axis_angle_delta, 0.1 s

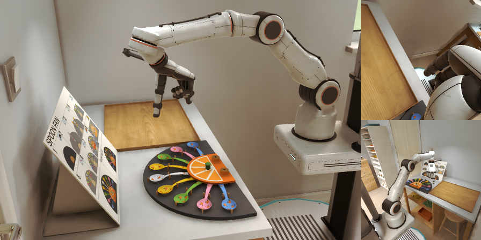R 622 27 158, 0 0 -100, -77 -63 1, 99, tips 22 -16 175, 21 148 176, 8 61 105, -14 57 94, -30 55 84. Base. Camera 732 1252 627, -10 -91 -39, -99 12 -2

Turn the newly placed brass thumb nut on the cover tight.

position: 0.9 -1.7 0.1; rotation: -0.81 -0.41 -0.42 0.8; gripper: 9.9; thumb: 0.0 0.0 0.0; index: 0.0 0.0 0.0; middle: 0.0 0.0 0.0; ring: 0.0 0.1 0.0; little: 0.0 0.0 0.0
base: 0.0 0.0 0.0
